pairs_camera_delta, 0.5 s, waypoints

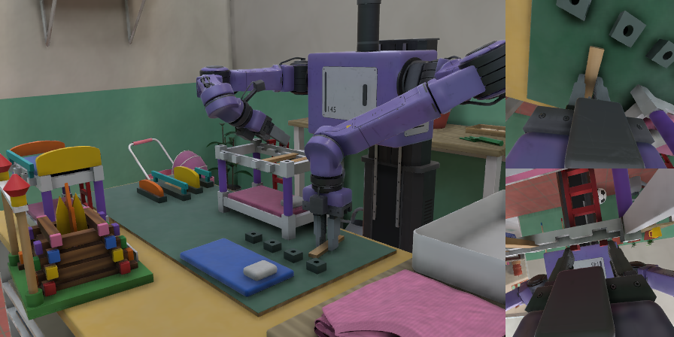R 61 -83 1290, 68 38 63, -62 -17 77, 65. L 161 160 1046, 4 97 24, -79 -12 60, 20. Base. Camera 440, -3 -97 -25

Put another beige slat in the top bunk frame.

R: position x=+0 y=+0 z=+0 rotation rx=+0.0 ry=+0.0 rz=+0.2 grip=+11 | L: position x=-7 y=-105 z=-21 grip=-20 | base forward=+0 left=+0 turn_left=+0.0
